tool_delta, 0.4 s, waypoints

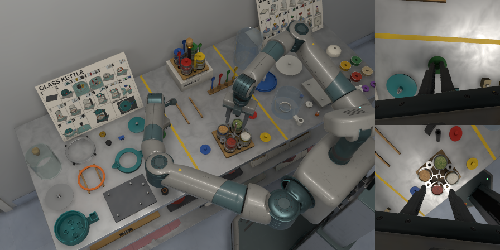R 205 1323 807, -1 100 0, 93 0 -38, 61. L -135 1485 848, 1 100 -1, 64 -1 -77, 13. Base. Camera 2291, 0 86 51, 100 0 0

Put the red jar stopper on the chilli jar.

R592520507500500505470 L511509444500500502494 B500500500
